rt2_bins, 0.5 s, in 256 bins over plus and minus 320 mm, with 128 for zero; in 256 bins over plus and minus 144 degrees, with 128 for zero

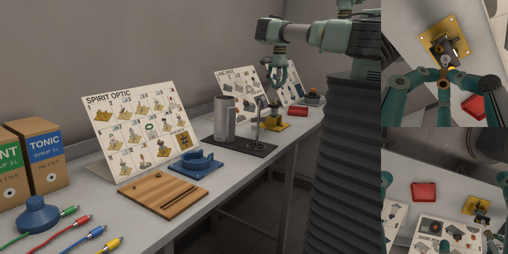R 394 -384 371, 0 0 -100, 0 100 0, 142, tips 0 -82 147, 71 41 147, -71 41 147. L 527 -84 213, -1 1 -100, 98 21 0, 12, tips 0 13 146, 13 -8 146, -12 -8 146. Base. Camera -298 1084 458, 75 -58 -32, -61 -79 -1

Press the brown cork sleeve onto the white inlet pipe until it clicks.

0 128 128 128 128 128 128 0 128 128 128 128 128 128 128 128 128 128 128 120 128 128 128 254 128 128 128 128 128 128 128 128 128 128 128 128
